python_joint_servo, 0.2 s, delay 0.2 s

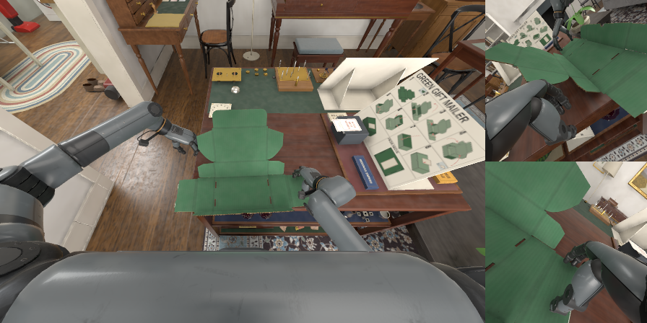R joints -25 33 -22 126 4 -55 33, 406 -233 825, 0 7 -100, 100 3 0, 78, tips 17 1 124, 28 92 125, 6 100 125, -17 93 121. L joints 37 59 -47 90 102 -64 -69, 542 230 870, 0 0 -100, -1 100 0, 32, tips 16 -23 123, 26 -71 125, 6 -70 125, -15 -71 121. Torso joints 722. Base. Head 0 58. Camera 119 0 1467, 53 0 -85, 0 -100 0
right.servo_j([-0.429, 0.576, -0.392, 2.192, 0.067, -0.951, 0.578])
right.gripper.move(0.078)
right.move_thumb(0.017, 0.001, 0.124)
right.move_index(0.028, 0.092, 0.125)
right.move_middle(0.006, 0.100, 0.125)
right.move_ring(-0.017, 0.093, 0.121)
left.servo_j([0.639, 1.031, -0.822, 1.565, 1.784, -1.117, -1.196])
left.gripper.move(0.032)
left.move_thumb(0.016, -0.023, 0.123)
left.move_index(0.026, -0.071, 0.125)
left.move_middle(0.006, -0.070, 0.125)
left.move_ring(-0.015, -0.071, 0.121)
torso.move(0.722)
base.move(0.000, 0.000, 0.000)
head.move(0.001, 1.011)

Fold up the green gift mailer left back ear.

right.servo_j([-0.439, 0.583, -0.405, 2.199, 0.073, -0.946, 0.564])
right.gripper.move(0.070)
right.move_thumb(0.017, 0.004, 0.124)
right.move_index(0.028, 0.090, 0.125)
right.move_middle(0.006, 0.093, 0.124)
right.move_ring(-0.017, 0.092, 0.121)
left.servo_j([0.638, 1.030, -0.822, 1.565, 1.784, -1.116, -1.197])
head.move(0.002, 1.010)
